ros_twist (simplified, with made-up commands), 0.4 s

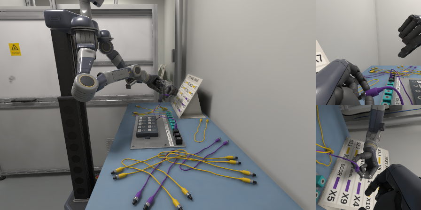R 466 -77 204, 72 3 -69, 14 97 19, 12, tips 15 27 124, 15 66 126, 7 43 74, -10 41 66, -22 39 59. L 533 39 138, -29 -75 -60, -49 65 -58, 2, tips 17 -34 106, 18 -58 108, 7 -45 63, -10 -43 56, -22 -42 51. Base. Camera 395 -1159 405, 5 96 -26, 100 -5 -1

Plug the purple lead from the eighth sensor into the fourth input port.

right_twist: {linear: {x: -0.021, y: 0.167, z: 0.010}, angular: {x: -0.01, y: -0.38, z: 0.04}}
right_gripper: {position: 0.013}
right_thumb: {thumb_x: 0.000, thumb_y: 0.000, thumb_z: 0.000}
right_index: {index_x: 0.000, index_y: 0.000, index_z: 0.000}
right_middle: {middle_x: 0.000, middle_y: 0.000, middle_z: 0.000}
right_ring: {ring_x: 0.000, ring_y: 0.000, ring_z: 0.000}
right_little: {little_x: 0.000, little_y: 0.000, little_z: 0.000}
left_twist: {linear: {x: -0.061, y: -0.059, z: 0.033}, angular: {x: -0.73, y: 0.24, z: 0.50}}
left_gripper: {position: 0.000}
left_thumb: {thumb_x: 0.000, thumb_y: 0.002, thumb_z: 0.002}
left_index: {index_x: 0.000, index_y: 0.001, index_z: 0.000}
left_middle: {middle_x: 0.000, middle_y: 0.000, middle_z: 0.000}
left_ring: {ring_x: 0.000, ring_y: 0.000, ring_z: 0.000}
left_little: {little_x: 0.000, little_y: 0.000, little_z: 0.000}
cmd_vel: {linear: {x: 0.000, y: 0.000}, angular: {z: 0.000}}
